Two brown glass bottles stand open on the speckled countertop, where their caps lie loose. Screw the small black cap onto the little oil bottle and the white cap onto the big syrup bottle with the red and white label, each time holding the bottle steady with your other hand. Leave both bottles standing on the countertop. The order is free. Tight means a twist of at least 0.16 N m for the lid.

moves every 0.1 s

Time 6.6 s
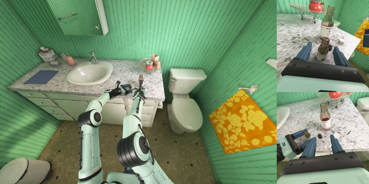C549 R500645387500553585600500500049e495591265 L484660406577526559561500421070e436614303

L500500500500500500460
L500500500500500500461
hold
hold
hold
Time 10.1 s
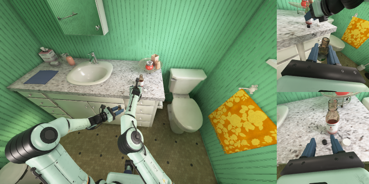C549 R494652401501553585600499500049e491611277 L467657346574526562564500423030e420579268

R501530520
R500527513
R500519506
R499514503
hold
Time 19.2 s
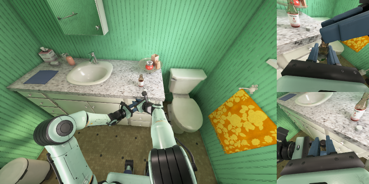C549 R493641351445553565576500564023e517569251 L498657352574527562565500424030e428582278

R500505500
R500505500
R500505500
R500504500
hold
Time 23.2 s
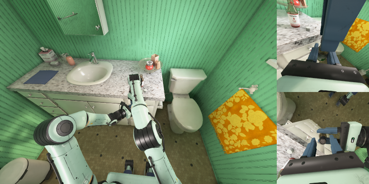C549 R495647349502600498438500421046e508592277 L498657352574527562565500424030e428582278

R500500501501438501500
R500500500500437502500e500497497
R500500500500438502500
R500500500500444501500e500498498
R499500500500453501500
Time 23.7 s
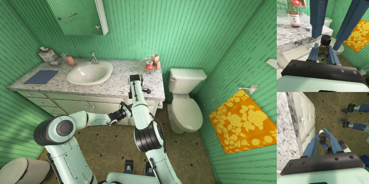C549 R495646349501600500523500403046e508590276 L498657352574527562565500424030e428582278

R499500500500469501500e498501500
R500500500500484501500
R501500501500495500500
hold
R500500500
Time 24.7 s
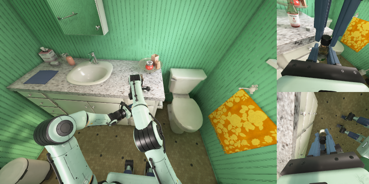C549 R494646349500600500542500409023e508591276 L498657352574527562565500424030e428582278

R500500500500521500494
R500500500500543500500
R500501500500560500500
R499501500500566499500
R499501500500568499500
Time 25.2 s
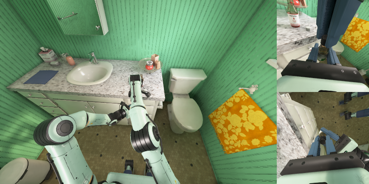C549 R494647349500600499473500404023e505592275 L498657352574527562565500424030e428582278

R500501500500568500500
R500501500501568500500
R500500500501568500500
R500500500501568500500
R500501500500568500500
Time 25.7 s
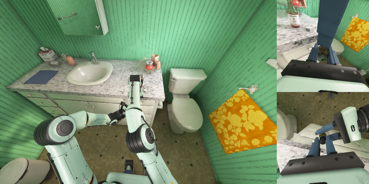C549 R494647349500600500404500472023e501595275 L498657352574527562565500424030e428582278

R500501500500568500500
R500501501500569500500
R500501501501569499500
R500501501501568499500
R500501500501568499500
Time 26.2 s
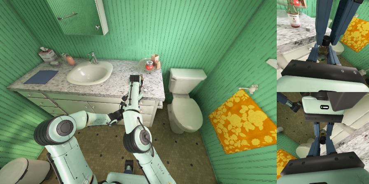C549 R494647349500600499426501568023e498598275 L498657352574526562565500424030e428582278

R500501500501568500500
R501501500500569500500e497503500
R501501500500569500500
R501501500500568500500
R500501500500568499500e500500499
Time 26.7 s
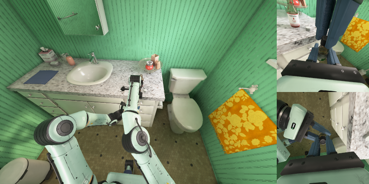C549 R494647349500600500520500598023e496600275 L498657352574527562564500424030e428582278

R500501500500568499500
R500500500500568499500
R501501500500561499500
R500501500500553499500
R500501500500543500500
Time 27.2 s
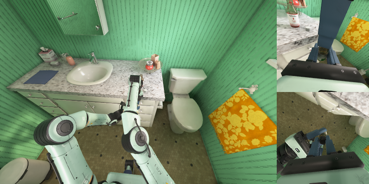C549 R494647349500600500590500544023e496602276 L498657352574527562564500423030e428582278

R500500500500536500500
R500500500500524500500
hold
L499500500500498500500
hold
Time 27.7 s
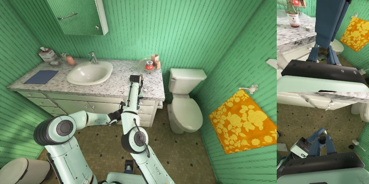C549 R494647349500600499598500520023e495602276 L498657352574527562564500423030e428582278

L500499500
hold
R501500500500501500522
hold
L500500500
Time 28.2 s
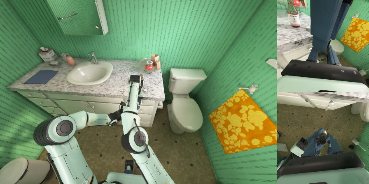C549 R495647349500600499598500519045e495602276 L498657352573527563565500424030e428582278

hold
R499499500
R499492501502500500500
R500482501504499501500
R507471502509498503500
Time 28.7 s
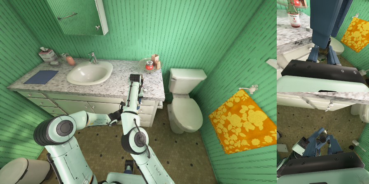C549 R495644349499600502598500520045e495601275 L498657352573527563565500424030e428582278

R516465503514497505500 L500500501
R531469503520496507500 L498499507
R545477504524495508500 L495499516500501500500
R556485504527496508500 L492498529
R560487504527496508500 L489498539500501500500
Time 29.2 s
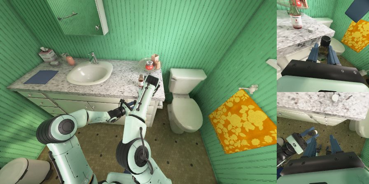C549 R511633351487593534596504526045e495588262 L496657359574527562564500423030e427584280

R560487504528496507500 L488497546500501500500
R560486503528496507500 L487497548
R559486502528497507500 L487496548501501500500
R559486502528497507500e547468484 L487496548
R553488502525498506500 L487496548
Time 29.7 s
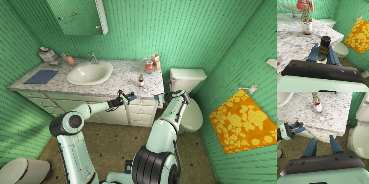C549 R537626353475569568594502533045e509572252 L491655379575526561563500422030e427592287

R544490502520498504500 L487497548500501500500
R528493501513499502500 L486496548
L486497548500501499500
R504499500 L487498546
L488502543
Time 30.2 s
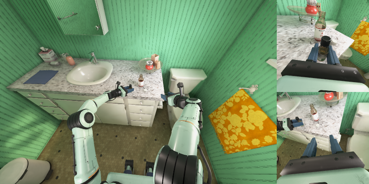C549 R546624353472558577594500534045e521567250 L485654400576526559561500421030e432604297

R500500500 L492507531501500500500
L495512518
L498513506
L499511502500500500500
L500507500
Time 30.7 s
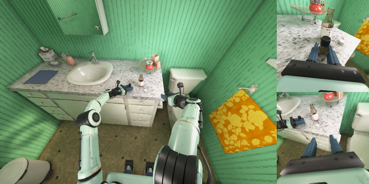C549 R546624353472558577594500534045e521567250 L483659406576526559561500421030e435614302

hold
hold
hold
L500500500500500500540
L500500500500500500540
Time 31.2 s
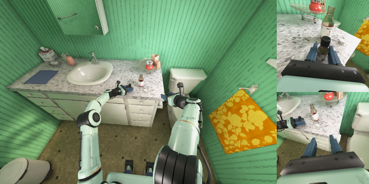C549 R546624353472558577594500534045e521567250 L483659406576526559561500421051e435615303

L500500500500500500536
hold
R500500500500500500540 L499500499
R501501503501500501540 L495497496
R503502507503500501540 L488494491
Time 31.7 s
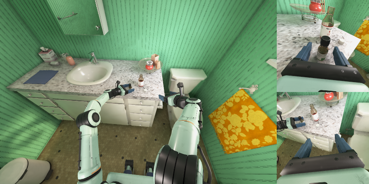C549 R546624353472557577594500534085e521567250 L483659405576526559561500421072e434614302

R506503512505500502516 L479489484
R507504516506500502500e512502513 L473486478
R506503513505500502500e503505514 L478489482
Re491508513 L488494490
Re483510511 L497499497
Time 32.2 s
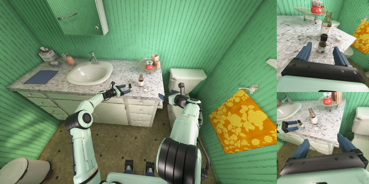C549 R548625358471551581594500534094e523569255 L474655399576526559561500421072e428606297

R502501503502500500500e485510512 L500496493499499500486
R504502509504500501500e496508514 L501487479498497501500
R507504515506500502500e507507516 L507478466497494503500
R509504519507500503500e513506517 L521474459495492505500
R510505520508500503500e514507518 L536477461494490506500
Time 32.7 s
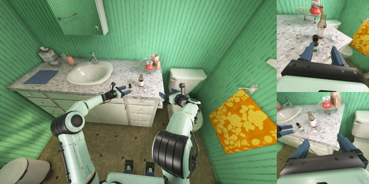C549 R551627363469545584594500534094e522572261 L478648388571531564567499426058e427594289

R509504520508500503500e514508519 L548480469492488506500
R509505520508500503500e512509519 L551487481491486507500
R509505518507500503500 L552493495491486507500
R509505518507500503500 L551500507491486508500
R508505518507500503500 L549508521491487507500
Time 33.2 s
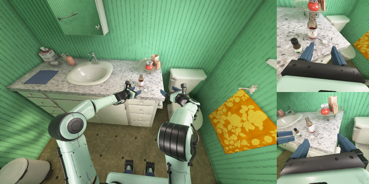C549 R555629372467534588594500535094e528576269 L500644384553546572581499441058e436582282

R508504518507500502500e507515519 L546512530492488507500
R507503515506500502500e496519521 L537513532494490505500
R505502511505500501500e487523521 L527510527496492504500
R502501506e487517515 L514505517
hold
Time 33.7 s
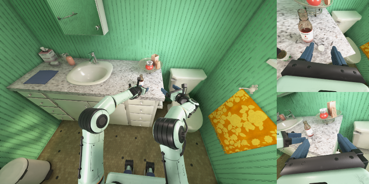C549 R557630377467527590594500535094e526584277 L513648394541554573587500451058e455587290

L500500503
hold
hold
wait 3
L500501501
L502507505
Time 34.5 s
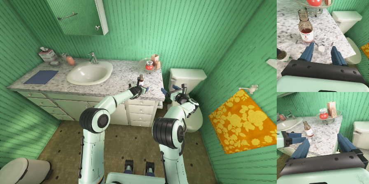C549 R557630377467526591594500535094e525584278 L513648395541554574588500452058e456588291

L505514511
L509524517
L510530520
L509531516
L506526511
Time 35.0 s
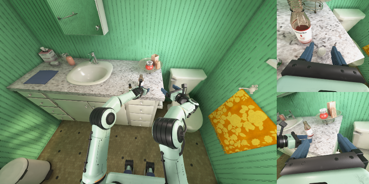C549 R557630377467527591594500535094e525584278 L517658401541554573587500452058e460597297

R500500500 L503519506
L502513503
L501507501
hold
hold
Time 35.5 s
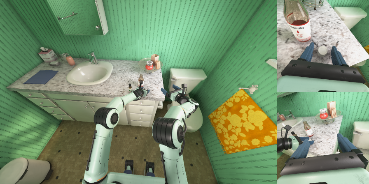C549 R557630377467526591594500535094e525584278 L517664402541554574587500452058e463600299

L500500500500500500460
L500500500500500500460
L499500500500500500460
L499500500500500500490
L500500500500500500490
L500500500500500500490
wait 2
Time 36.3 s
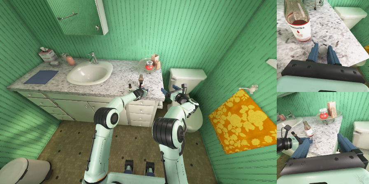C549 R557630377467526591594500535094e525584278 L517664402541554574587500452031e463600299

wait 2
R494502504 L499490497500501500500
R488504508 L497477493
R477507513 L495460487500502500500
R470509516e483510504 L493449481500503500500
R466510518500500501500e480512504 L490446472500505500500
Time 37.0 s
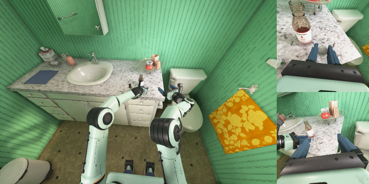C549 R552632380467526590594500535094e522586278 L516655399542554573587500450031e456594295

R464510519 L487450462500507500500
R464510519 L483460451499509500500
R464510518 L480470444499510500500
R465510518 L479478440499510500500
R466510518 L479482440500510500500
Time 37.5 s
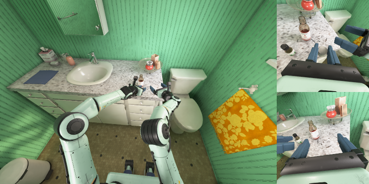C549 R535637389466526590594500535094e514592280 L508635378551554567580500440031e437581281

R469509516 L482485445500510500500
R474507514 L484488453500509501500e469489465
R477507512 L486490459499508500500
R479506511 L487490462499507500500
R479506510 L487491463499506500500
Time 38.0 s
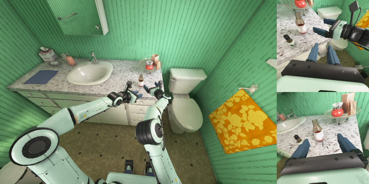C549 R523640395466526590594500535094e510596281 L501629358558554560572500431031e423575265

R480505510 L487491465500506500500
R480505510 L488491466500506500500e471505476
R481506510 L488491467500506499500e467510478
R482505509 L488490469500505499500e467513481
R488504506 L490493479e477511486
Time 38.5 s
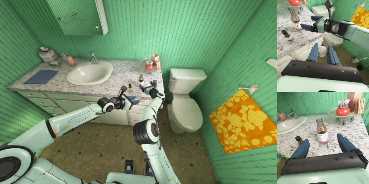C549 R515643400466526590594500535094e507600282 L496626343563554555566500425031e411577255

L495495490500502500500e487507493
hold
hold
R500499501
L499500500
hold
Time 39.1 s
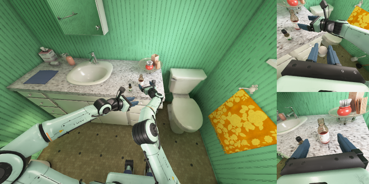C549 R513643400466526590594500535094e506601282 L495624340564554554564500423031e408579253

hold
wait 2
R500499499
R501495498
R503490497500501500500
R505483496500502499500
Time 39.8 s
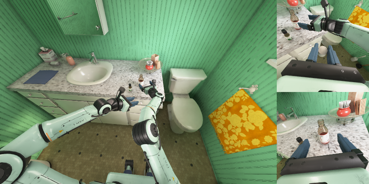C549 R514641400467526591594500534094e507600282 L495624340564554554564500423031e408579253

R506478493499504499500e503480488
R509474491498505499500e507474484
R511469487498505499500e510468480
R514466485497506499500e514466477
R516464481497506499500e517463473
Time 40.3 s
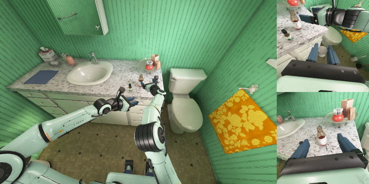C549 R518628395474529592596500527094e509589275 L495624340564554554564500423031e408579253

R518464478497507500500e522462470
R520465474497507500500e526461467
R522467471496507500500e532462464
R524471469495506499500e537464463
R526475468495506499500e543468463
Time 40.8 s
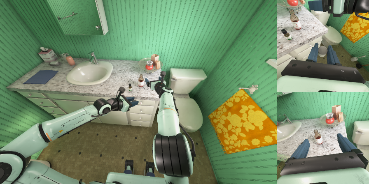C549 R528614383484534593599500517094e521572260 L495624340564554554564500423031e408579253

R526480467495505500500e549472464
R525486467495504500500e554477465
R524492468496503500500e558483467
R522497470496502499500e561490471
R519502472e562497475
